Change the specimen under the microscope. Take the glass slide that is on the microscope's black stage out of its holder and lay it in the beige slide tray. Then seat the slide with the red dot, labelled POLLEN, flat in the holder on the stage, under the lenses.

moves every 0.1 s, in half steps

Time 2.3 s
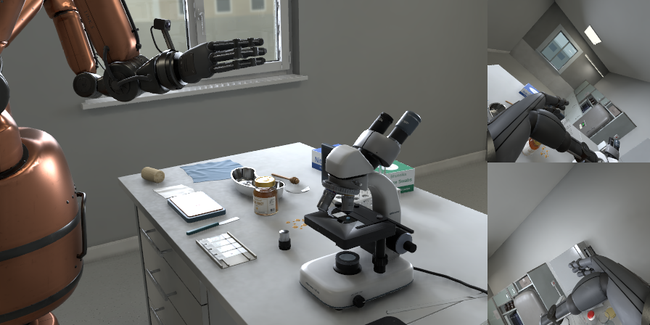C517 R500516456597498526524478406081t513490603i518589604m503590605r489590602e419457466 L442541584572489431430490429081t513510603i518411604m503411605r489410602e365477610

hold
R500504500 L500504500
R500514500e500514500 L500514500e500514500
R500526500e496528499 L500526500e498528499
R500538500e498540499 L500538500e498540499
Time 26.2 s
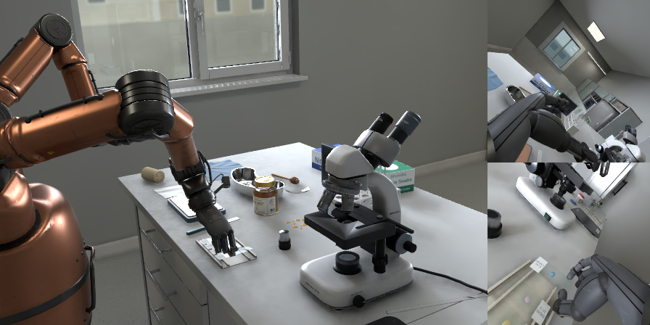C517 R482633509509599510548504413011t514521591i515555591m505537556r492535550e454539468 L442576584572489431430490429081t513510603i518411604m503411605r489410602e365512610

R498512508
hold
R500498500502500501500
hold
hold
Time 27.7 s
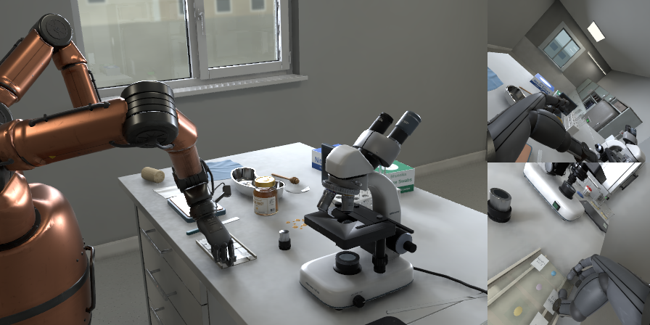C517 R481639510504599513549509413012t514522591i515555592m505537556r492535550e455542468 L442576584572489431430490429081t513510603i518411604m503411605r489410602e365512610

hold
R500500500
hold
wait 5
Rt500501499i500498499
Rt500499500i500501500
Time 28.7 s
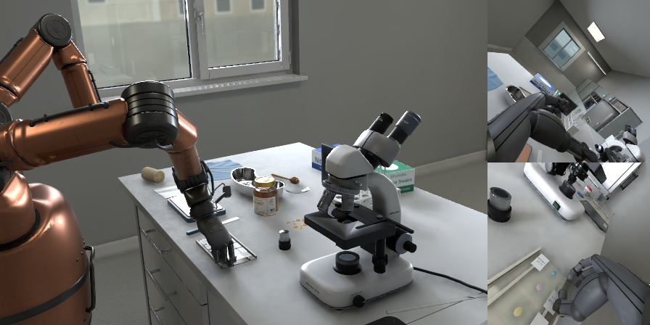C517 R481639510504599513549509413012t514522591i514555592m505537556r492535550e455543468 L442576584572489431430490429081t513510603i518411604m503411605r489410602e365512610

Rt500497500i500503500
Rt499495501i499505500
Rt499495500i499507500m500500502r500499502
Rt499498500m500500504r500499504
Rt500500499i500502500m500500505r500499504
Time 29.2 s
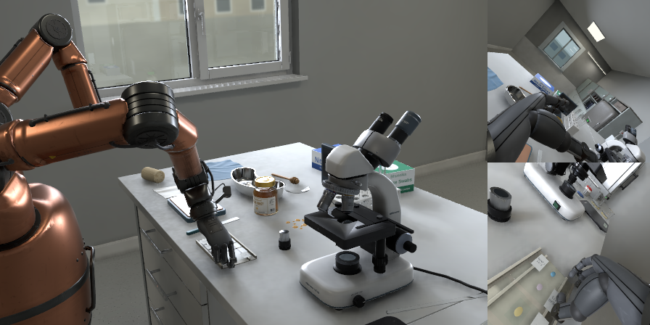C517 R481639510504599513549509413020t513516591i514562592m505536558r492534552e455543468 L442576584572489431430490429081t513510603i518411604m503411605r489410602e365512610

R498498499r500500503
R498492499m500500502r500500502
R499486502m500500501
R496480507502500494500m500500501
R491474514504502487500
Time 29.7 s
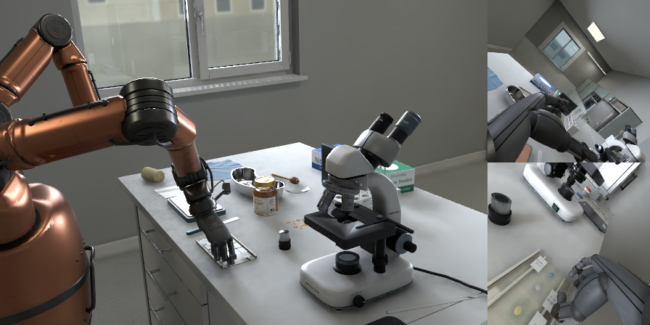C517 R481637511505599513549509413020t513517590i514562592m505536562r492534555e455541468 L442576584572489431430490429081t513510603i518411604m503411605r489410602e365512610

R492480512504502487500e492470525
Re486454544
R499498502e481446555
Re477450560
Re474454563
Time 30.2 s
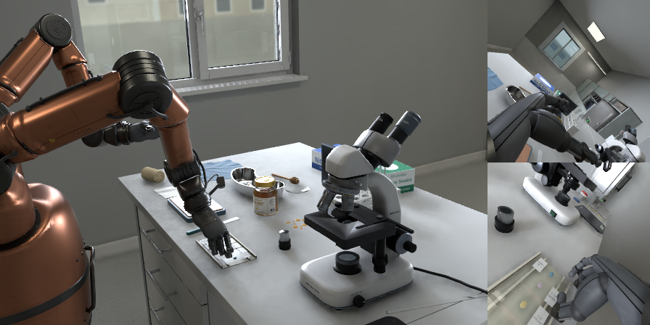C517 R480634513511598515549508413020t513517590i514562592m505536562r492534555e451529480 L442576584572489431430490429081t513510603i518411604m503411605r489410602e365512610

Re471460564
Re469464564
Re467470563
R501498498e467476565
Re465482564
